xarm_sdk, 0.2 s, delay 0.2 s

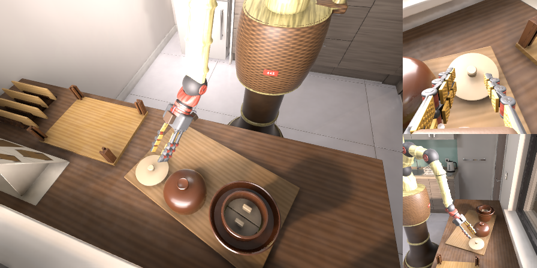R 648 -336 900, 64 -35 -68, -50 -86 -3, 50. Base. Camera 948 -37 1536, -53 -22 -82, -30 95 -7
arm.set_servo_cartesian([648.2, -336.4, 900.3, -177.3, -47.0, -32.3])
arm.set_gripper_position(320)
base.move(0.0, 0.0, 0.0)

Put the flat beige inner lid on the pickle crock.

arm.set_servo_cartesian([646.9, -342.2, 895.2, -180.3, -48.1, -29.4])
base.move(-0.1, 0.0, 0.0)
